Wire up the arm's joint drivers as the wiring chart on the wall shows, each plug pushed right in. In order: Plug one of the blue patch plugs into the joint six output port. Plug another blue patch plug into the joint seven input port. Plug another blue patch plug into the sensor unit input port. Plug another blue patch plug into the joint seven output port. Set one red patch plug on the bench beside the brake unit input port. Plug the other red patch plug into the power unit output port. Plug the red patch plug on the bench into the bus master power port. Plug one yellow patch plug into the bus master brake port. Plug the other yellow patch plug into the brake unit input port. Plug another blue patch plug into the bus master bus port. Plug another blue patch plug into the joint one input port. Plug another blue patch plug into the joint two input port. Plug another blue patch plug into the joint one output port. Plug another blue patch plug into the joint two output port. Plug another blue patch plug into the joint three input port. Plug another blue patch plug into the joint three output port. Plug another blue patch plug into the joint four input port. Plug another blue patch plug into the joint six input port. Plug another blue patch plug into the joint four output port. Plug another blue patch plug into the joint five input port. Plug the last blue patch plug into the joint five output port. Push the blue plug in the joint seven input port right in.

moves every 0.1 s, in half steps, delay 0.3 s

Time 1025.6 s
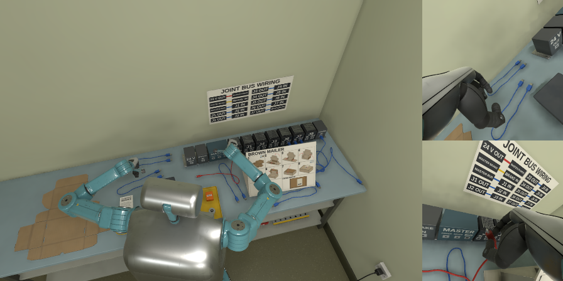C551 R515818484485598516536491593003t518534607i518558608m506545563e559789397 L383817454500600500513500401016t517475606i517431608m506456575e327779386

Re494526501 Le500510500
hold
hold
L500502500
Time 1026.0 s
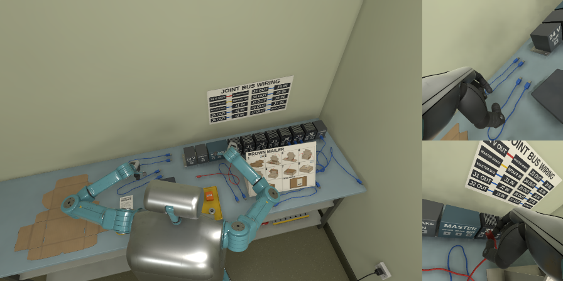C551 R515824484485598516536491593003t518534607i518558608m506545563e558800398 L383823454500600500513500401016t517475606i517431608m506456575e327785387

hold
hold
R500502500501502498500 L508502503
R500502500501502496500 L519504508
R499502502496500492500 L538510519500502500500
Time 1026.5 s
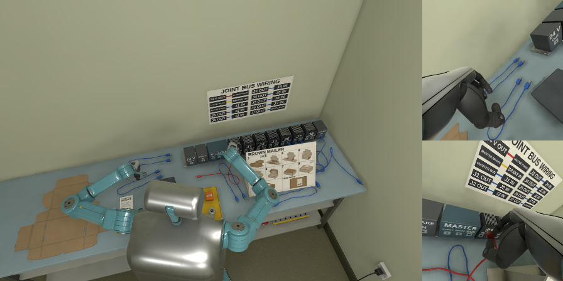C551 R515824484485598516536491593003t518534607i518558608m506545563e557801398 L383823454500600500513500401016t517475606i517431608m506456575e327785387

R497500500494500488500 L560516530500504500500
R497500500493502485500 L579522537500506503500
R499500502493502485500 L594528540500506507500
R499500502495500489500 L603534538500504510500
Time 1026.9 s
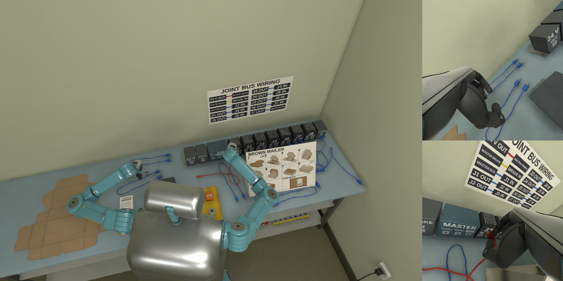C551 R515824484488598515536490593003t518534607i518558608m506545563e556801399 L387824456500600500513500401016t517475606i517431608m506456575e331792391

R499500502496500495500 L607540532501504513500
R500500500494500498500 L608544527498504516500
R500500500494500501500 L608546525499502519500
R502500501496500502500 L609546523502502518500
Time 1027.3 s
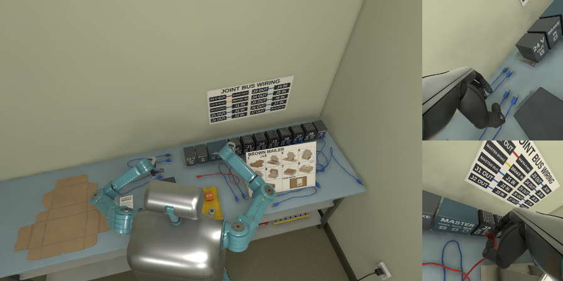C551 R515824484498599511536491593003t518534607i518558608m506545563e553799402 L406830464496600499509500400016t517475606i517431608m506456575e349807408

R500500500496500502500 L607548522502502518500
R500500500496500502500 L604548522500502517500e611500530
R499500502496500502500 L604548522500502517500
L598550520500498514500
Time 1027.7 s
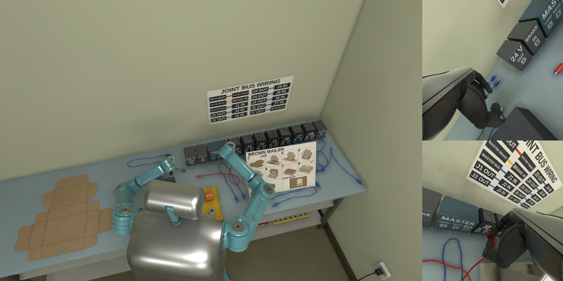C551 R515824484498600507536494593003t518534607i518558608m506545563e552798403 L429839470483599499507500400016t517475606i517431608m506456575e374814420

R500500500497500500500 L589550516500494510500
R501500498497500500500 L572548512501490506500
R500500500497500500500 L553544508500488503500e573488490
L537536504500490500500e550486496
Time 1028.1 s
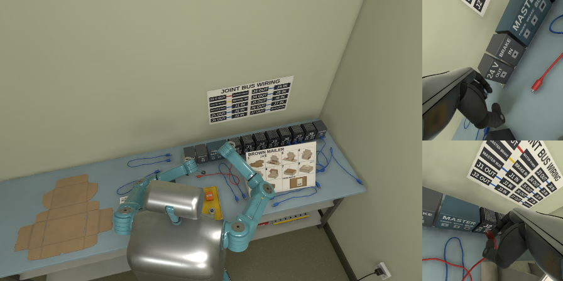C551 R515824484497600504536497593003t518534607i518558608m506545563e552797404 L451849475470595498507500400016t517475606i517431608m506456575e399813425

R500500500499500502500 L522526501500492497500e530488499
L510514500500494497500
hold
L502502501
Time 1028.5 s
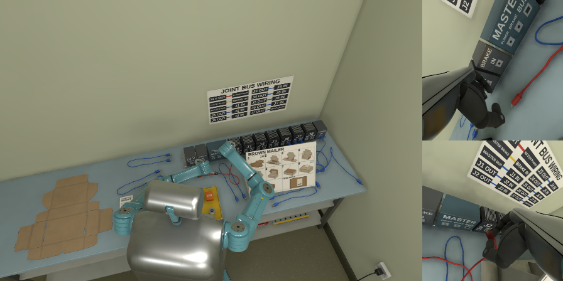C551 R515824484496600503536499593003t518534607i518558608m506545563e551797404 L463858477466594495515500401016t517475606i517431608m506456575e416811423

hold
hold
L498506499
L498516499
